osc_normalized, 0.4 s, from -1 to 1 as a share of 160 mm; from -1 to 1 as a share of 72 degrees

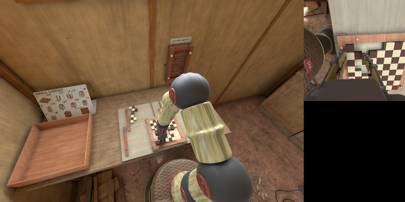R 379 48 57, 0 0 -100, 100 8 0, 54. Base. Camera 52 179 969, 62 -11 -77, -18 -98 0

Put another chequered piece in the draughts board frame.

[-0.009, 0.002, -0.039, -0.002, -0.005, 0.000, 0.31, 0.000, 0.000, 0.000]
